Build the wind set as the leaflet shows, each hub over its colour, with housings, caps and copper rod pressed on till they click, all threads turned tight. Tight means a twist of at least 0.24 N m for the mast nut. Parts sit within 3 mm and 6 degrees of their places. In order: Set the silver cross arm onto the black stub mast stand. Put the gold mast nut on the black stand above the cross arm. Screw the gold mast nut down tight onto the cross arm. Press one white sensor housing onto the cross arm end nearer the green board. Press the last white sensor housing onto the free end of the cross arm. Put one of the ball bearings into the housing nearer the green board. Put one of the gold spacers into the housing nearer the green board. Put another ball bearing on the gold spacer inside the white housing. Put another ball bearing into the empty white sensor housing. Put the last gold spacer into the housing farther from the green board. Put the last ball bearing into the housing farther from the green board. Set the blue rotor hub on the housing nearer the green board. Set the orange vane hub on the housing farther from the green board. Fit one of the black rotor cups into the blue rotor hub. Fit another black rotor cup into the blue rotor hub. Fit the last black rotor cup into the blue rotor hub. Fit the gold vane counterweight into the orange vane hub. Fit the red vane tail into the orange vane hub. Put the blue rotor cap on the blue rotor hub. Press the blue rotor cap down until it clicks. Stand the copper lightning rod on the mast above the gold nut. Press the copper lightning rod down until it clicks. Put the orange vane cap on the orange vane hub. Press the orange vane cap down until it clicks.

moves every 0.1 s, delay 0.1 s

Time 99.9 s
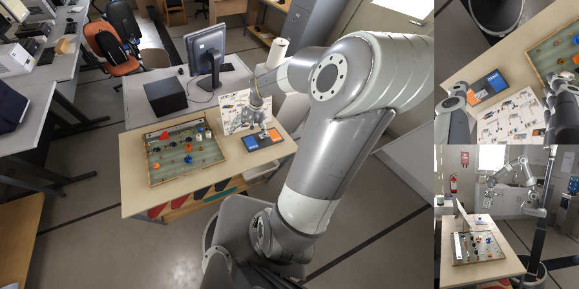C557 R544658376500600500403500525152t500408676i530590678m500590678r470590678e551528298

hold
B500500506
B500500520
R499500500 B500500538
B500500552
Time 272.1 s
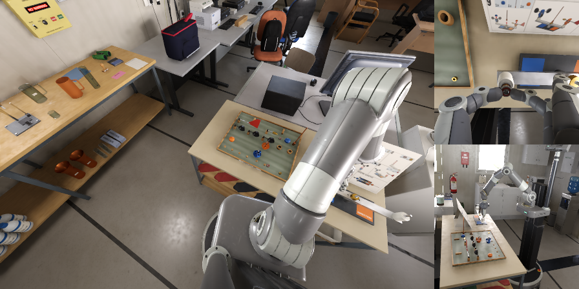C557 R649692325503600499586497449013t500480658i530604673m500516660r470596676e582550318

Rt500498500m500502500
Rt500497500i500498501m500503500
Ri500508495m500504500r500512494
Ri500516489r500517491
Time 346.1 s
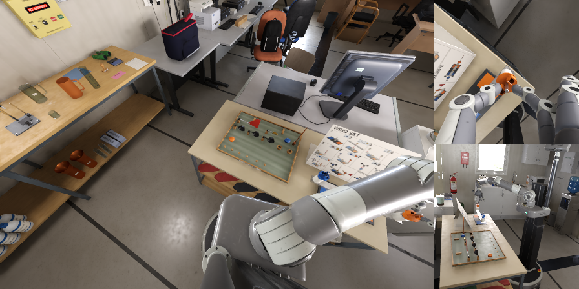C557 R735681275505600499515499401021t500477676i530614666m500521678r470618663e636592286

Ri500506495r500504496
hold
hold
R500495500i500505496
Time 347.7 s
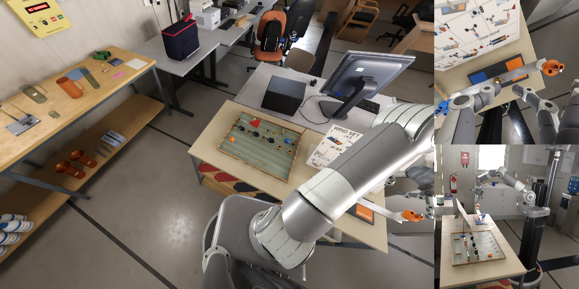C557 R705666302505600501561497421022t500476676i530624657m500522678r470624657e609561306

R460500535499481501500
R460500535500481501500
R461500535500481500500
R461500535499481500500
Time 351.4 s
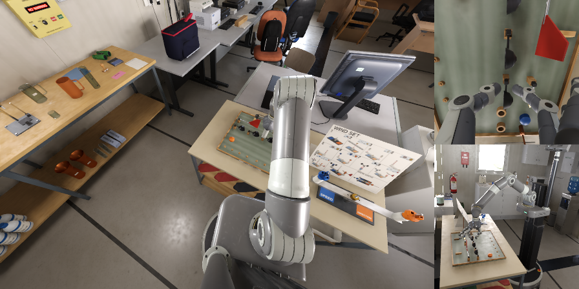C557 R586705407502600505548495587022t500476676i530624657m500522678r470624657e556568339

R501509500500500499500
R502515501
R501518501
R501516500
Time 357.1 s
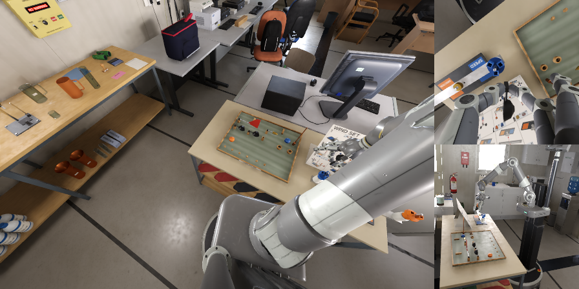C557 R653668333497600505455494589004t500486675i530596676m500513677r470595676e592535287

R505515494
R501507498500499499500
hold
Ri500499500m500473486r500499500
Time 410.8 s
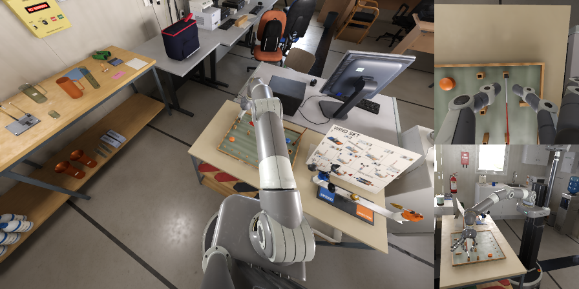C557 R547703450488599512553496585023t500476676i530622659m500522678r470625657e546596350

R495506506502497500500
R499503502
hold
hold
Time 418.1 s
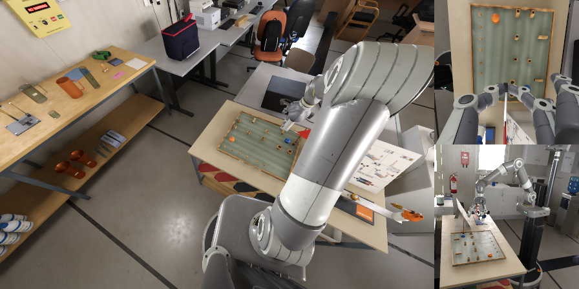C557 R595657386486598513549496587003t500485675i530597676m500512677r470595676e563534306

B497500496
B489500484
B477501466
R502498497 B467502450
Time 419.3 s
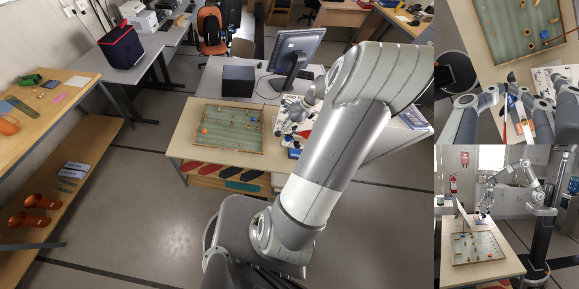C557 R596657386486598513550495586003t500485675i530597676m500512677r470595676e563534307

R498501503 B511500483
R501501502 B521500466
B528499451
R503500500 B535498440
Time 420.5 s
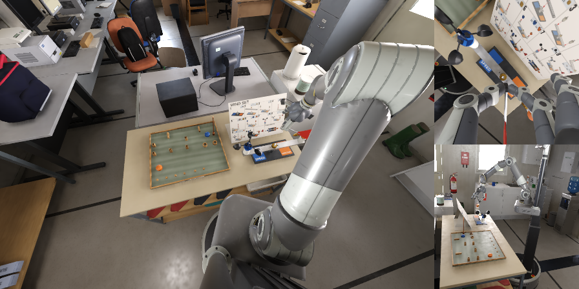C557 R596657385486598513550496586003t500485675i530597676m500512677r470595676e562534305

hold
R498499500
hold
hold
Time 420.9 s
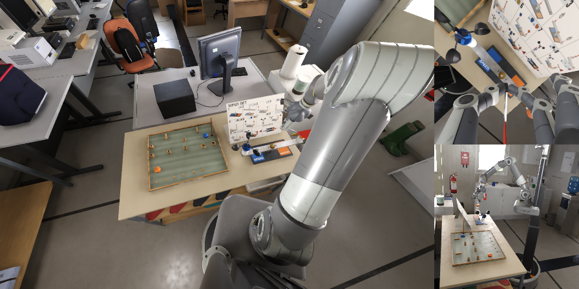C557 R595657386487598513550495586003t500485675i530597676m500512677r470595676e563534306

hold
R501500500
R505500501500498500500
R511501502500496500500
R522503505500492499500
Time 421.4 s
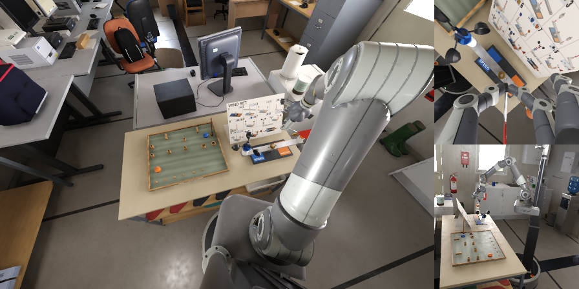C557 R596657386487598513549495587003t500485675i530597676m500512677r470595676e564534306

R532505507500488499500
R540506509499485500500
R546507510499483500500
R549507511500482499500
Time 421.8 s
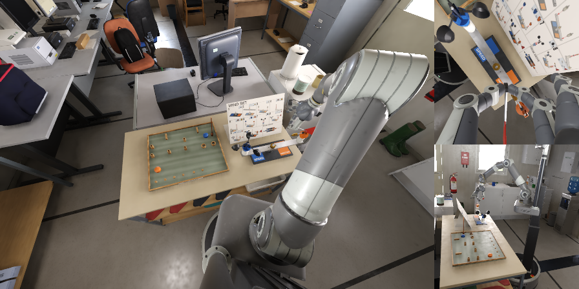C557 R609659389485598510533496594003t500485675i530597676m500512677r470595676e572540312

R548506511501482499500
R548506510501482500500
R547507510500482500500
R547511510500482500500t500524488i500499500m500460475
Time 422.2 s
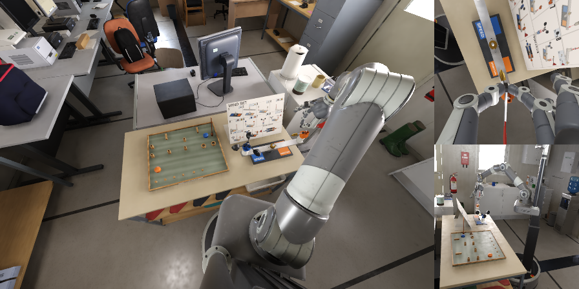C557 R630662394483598505506496600003t500485675i530597676m500512677r470595676e586554319

R544515511501483500500
R534522508501488500500
R521526505501492500500i500498500
R509521503501496499500
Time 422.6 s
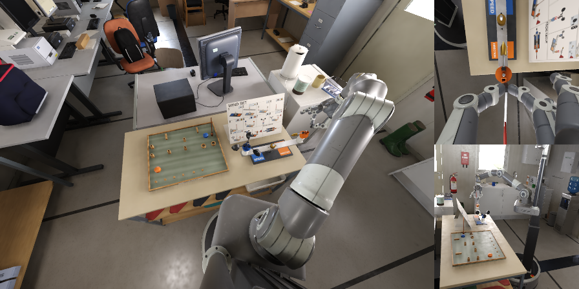C557 R649669397481598501482496598003t500485675i530596676m500511677r470595676e600574324

R503513502
R501506500501500499500
hold
hold
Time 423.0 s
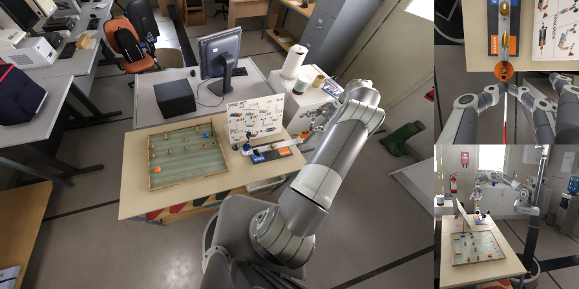C557 R651676398481598501478495597003t500485675i530594676m500511677r470595676e603580326

hold
hold
hold
hold
hold
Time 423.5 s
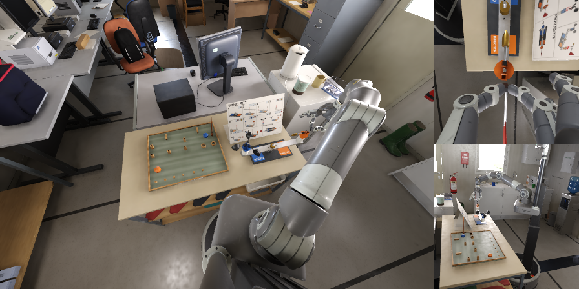C557 R651676398482598501478495597003t500485675i530594676m500511677r470595676e602579326

hold
R499500500500500499500
R496500499501500497500
R494500498502500496500
R494499497502500496500
R494500497502500496500
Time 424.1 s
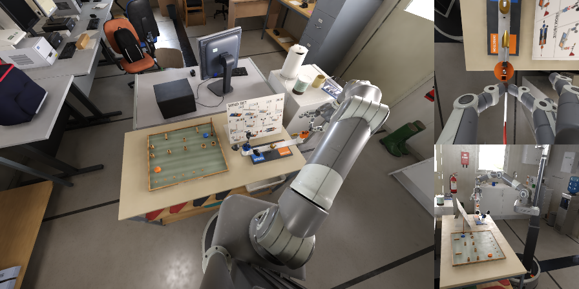C557 R650676398485599503478494597003t500485675i530594676m500511677r470595676e600575325

R494500497502500496500
R494500497502500496500
R494500497502501495500
R495500498502501495500
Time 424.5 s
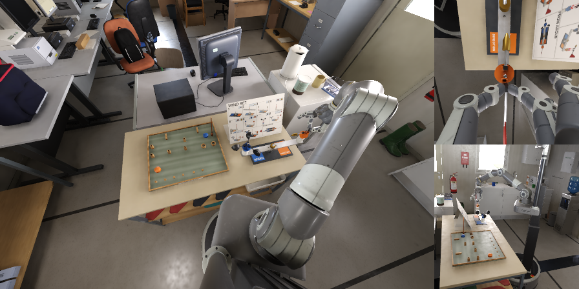C557 R648676397491599506478492597003t500485675i530594676m500511677r470595676e597567323

R495501498501500497500
R497502499
R500503500500500499500
R501504500
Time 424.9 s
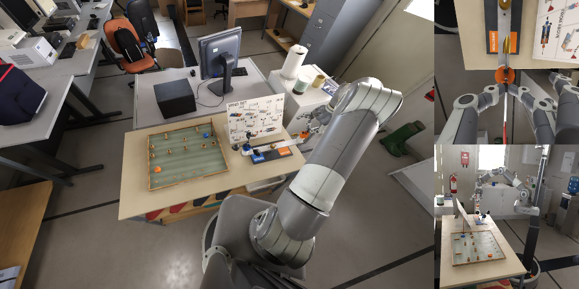C557 R646676396496600507478492597003t500485675i530594676m500511677r470595676e594563322

R500504500500500500500
R501504500500499502500
R502505500499499503500
R502506500499499504500
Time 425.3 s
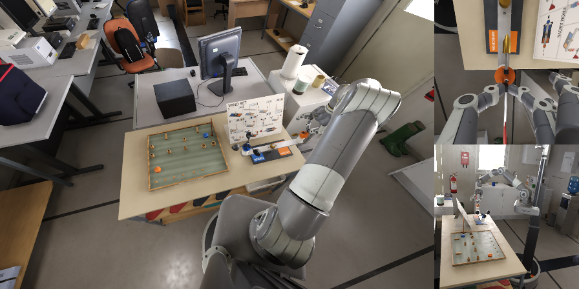C557 R646678396495600507477492597003t500485675i530594676m500511677r470595676e595564322

R502506501500500504500
R502505501500500503500
R502506500499499503500
R502506501499499503500
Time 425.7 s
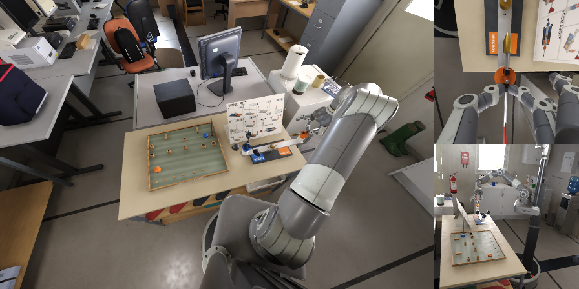C557 R647681396490599506477491597003t500485675i530594676m500511677r470595676e598569323

hold
R501502500500500501500
hold
hold
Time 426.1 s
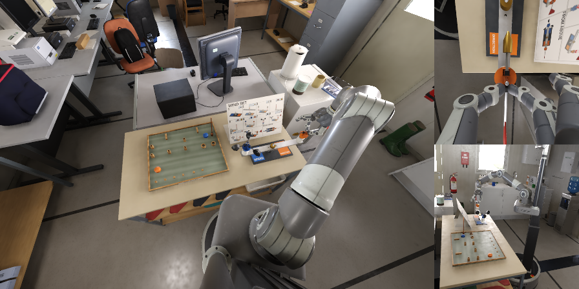C557 R648682397486599505477492597003t500485675i530594676m500511677r470595676e600572324

Rt500519492m500469483
Rt500506497m500489495
Rt500499500m500501500
Rt500498500m500502500
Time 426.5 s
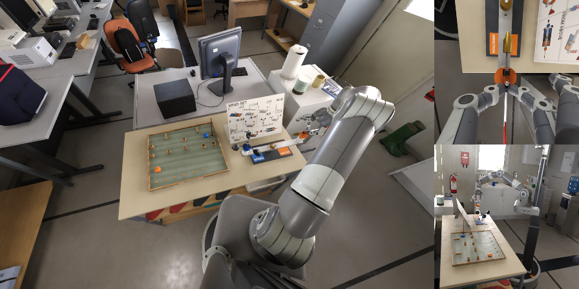C557 R648682397486599505477492597004t500485675i530594676m500512678r470595676e600573324

Rt500497500m500503500
R499501500t500496500m500503500
Rt500486501i500514493m500514500r500514492
Rt500476500i500517491m500520500r500519489
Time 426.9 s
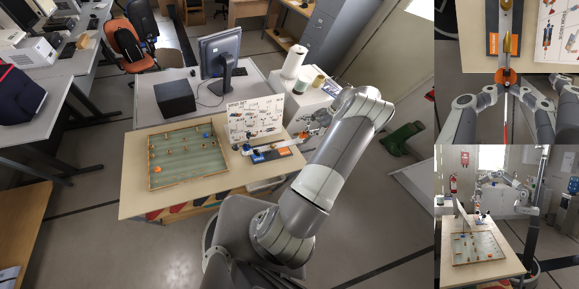C557 R648682396486599505477492597010t500482675i530594676m500515678r470595676e600573324

Rt500481500i500521488m500517500r500523485
Rt500490500i500515490m500509500r500517488
Rt500498500i500512491r500511492
Ri500509493r500506495
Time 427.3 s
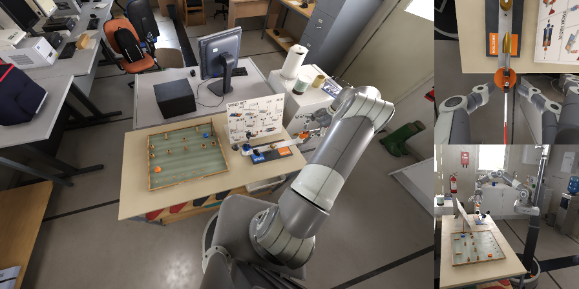C557 R648683396486599505477492597048t500462675i530615664m500534678r470618662e600573324

Rr500503498
hold
Ri500501499r500504496
Rr500504497
R500499500
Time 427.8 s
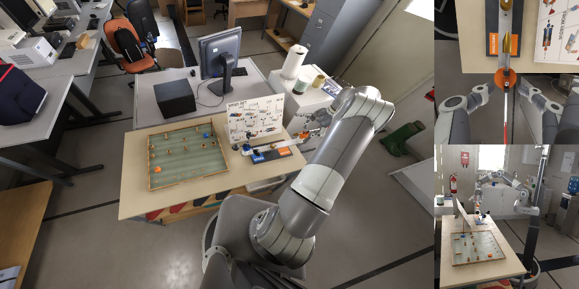C557 R648683396486599505477492597048t500463675i530624657m500534678r470622659e600573324

R500494500r500502498
R499487500
R495475500
R488466501500499500500
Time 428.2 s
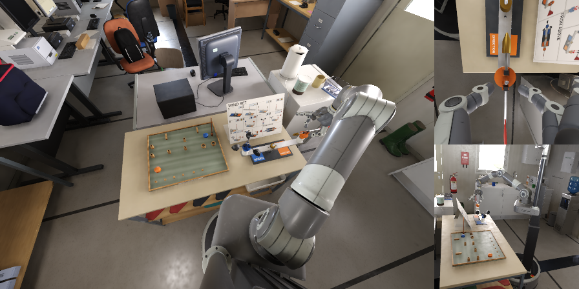C557 R647680396486599505477492597048t500463675i530625657m500534678r470625657e599571323

R473468503500497499500
R459477505501496498500
R450486507501496498500
R448491507501495498500
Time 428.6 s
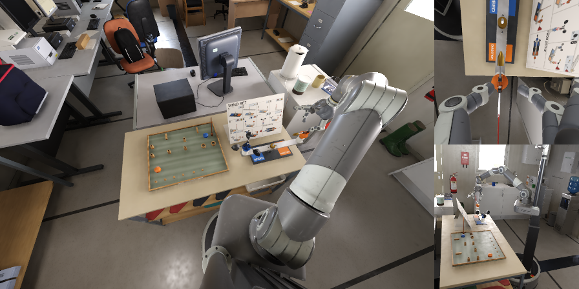C557 R636667398488599506473491596048t500463675i530625657m500534678r470625657e591559320

R447494507501495497500
R447495507500496497500e468481499
R446495506500495498500e469484499
R447495506501495498500
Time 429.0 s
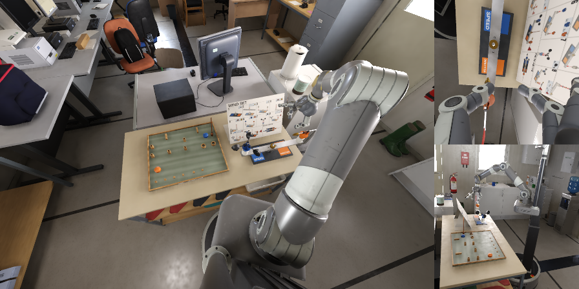C557 R613664401492599507466491594048t500463675i530625657m500534678r470625657e578549319

R448495506501495498500
R448494507501495498500
R447495507501495497500
R447495507501496497500
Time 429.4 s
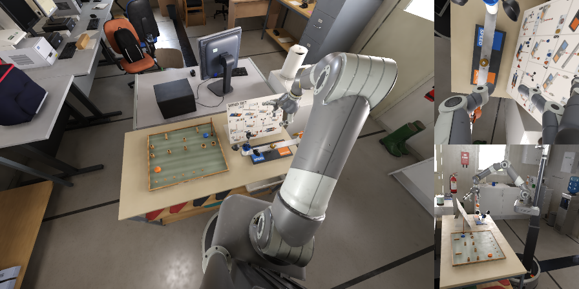C557 R590662404494600508459490591048t500463675i530625657m500534678r470625657e566543317

R447495506500496498500
R448495507500495498500
R448497507501495497500
R447498506501495497500
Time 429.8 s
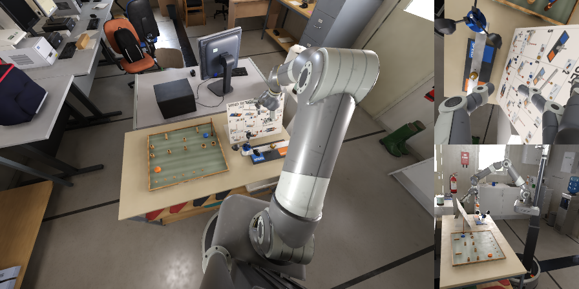C557 R567660407498600509452491587048t500463675i530625657m500534678r470625657e555541317

R446498506501495498500
R447498507501495498500
R448499507500495497500
R447500507500495497500
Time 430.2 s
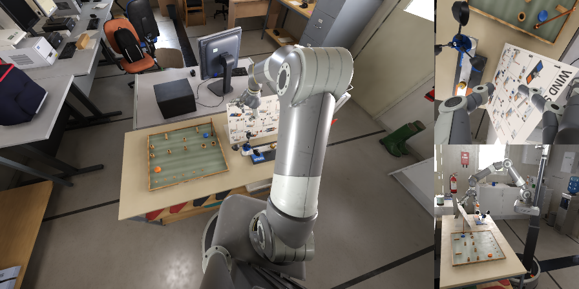C557 R543659409502599510446492584048t500463675i530625657m500534678r470625657e544540317

R447503507501495498500
R447506506501495498500
R448507506501495497500
R448508507501495497500
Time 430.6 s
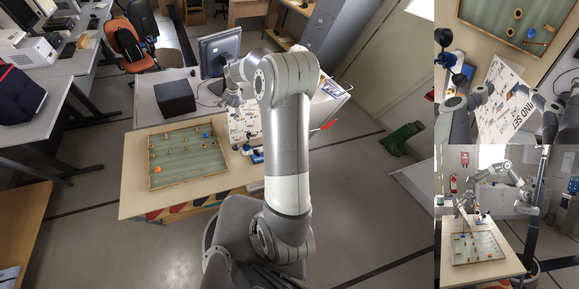C557 R520660412505599511439495579048t500463675i530625657m500534678r470625657e533544320

R448508507501496497500
R448508506501496498500
R448510506500495498500
R451514506500495497500
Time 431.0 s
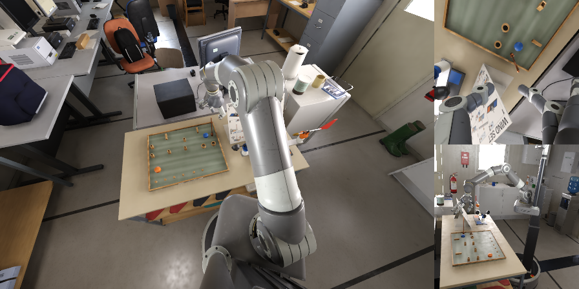C557 R497664415509599512434497575048t500463675i530625657m500534678r470625657e520552323

R461527505501496498500
R473540503501498499500
R488548501e485527511
R497552501e490526511
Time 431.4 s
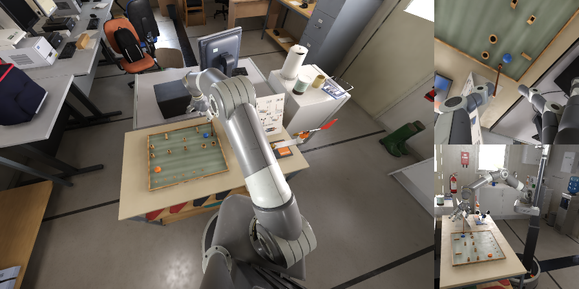C557 R479675417512599512430500571048t500463675i530625657m500534678r470625657e510564328

R501553500501499501500e494526512
R502552500
R502547500
R501541500
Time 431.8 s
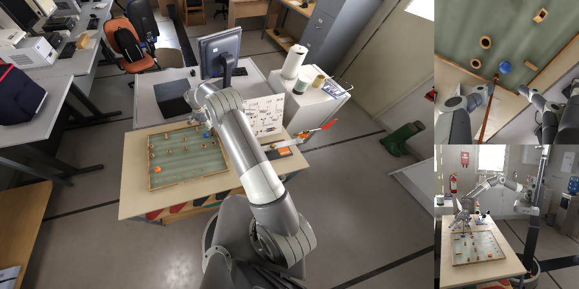C557 R478698417512598513429499571048t500463675i530625657m500534678r470625657e505576333

R501529500
R501518499
R501507500
hold
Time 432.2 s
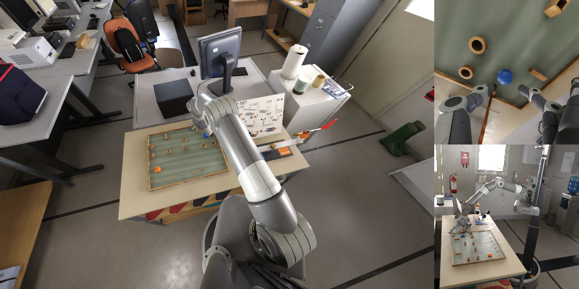C557 R478712417511598513429499571048t500463675i530625657m500534678r470625657e504585336

R500499500
hold
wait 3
R501504499
R501508499
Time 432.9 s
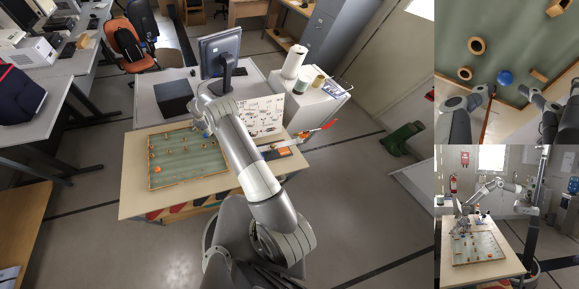C557 R478712417511598513429499571048t500463675i530625657m500534678r470625657e504585336

R501514498
R500517498
R500515499499501500500
R500510500
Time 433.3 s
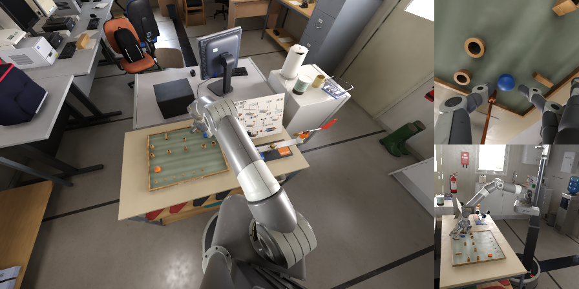C557 R478718416511598513429499571048t500463675i530625657m500534678r470625657e504588337

R501505499500500500500
hold
R500501500
Rt500500501
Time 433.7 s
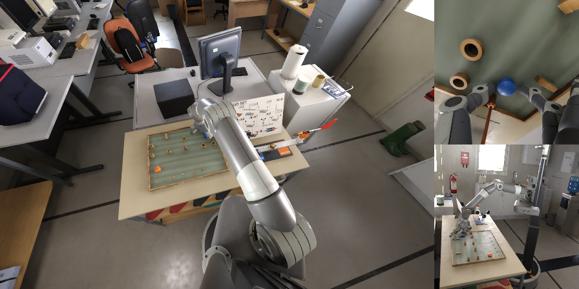C557 R478720416512599512430499571048t500463675i530625657m500534678r470625657e503591338

hold
Rt500504500m500495500
R500500500t500505500
hold
Rt500505500m500495500
Rt500505500m500495500
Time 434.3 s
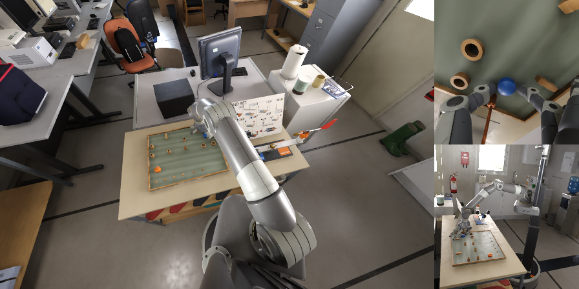C557 R478720416512599512430500571041t500466676i530625657m500530678r470625657e503591338

Rt500505500
Rt500502499m500497499
Rt500507498i500495504m500489497r500495504
Rt500512496i500493506m500482493r500493506
R500498500t500514496i500493506m500480493r500493506
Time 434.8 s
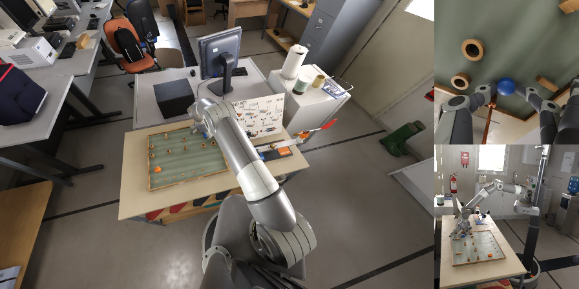C557 R478720416512599512430499571036t500468676i530622659m500527678r470623659e503591338

R500493500t500515496i500492506m500480493r500492506
R501484500i500492506m500481494r500492506
R501473500i500492506r500492506
R501462498t500514496i500492505r500492505
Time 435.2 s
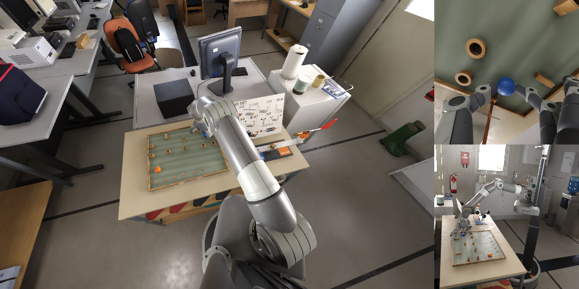C557 R479715416511599513430499571034t500469676i530613666m500526677r470613666e504588337

R502456493500499500500i500492505r500492505
R506457484500498500500i500492505r500492505
R512464472499497500500i500492505r500492505
R518471463499497499500
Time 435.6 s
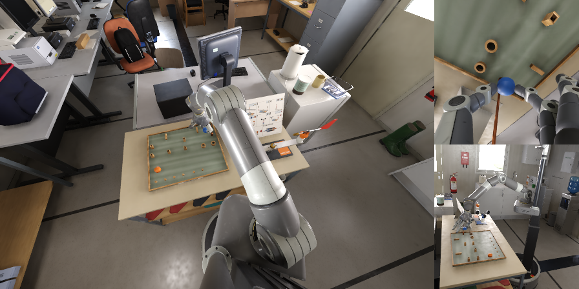C557 R480697411511599513428498569034t500469676i530604672m500526678r470604672e507572332

R521474461499496499500
R523475462499496500500
R526474465499496500500
R528473467499495500500
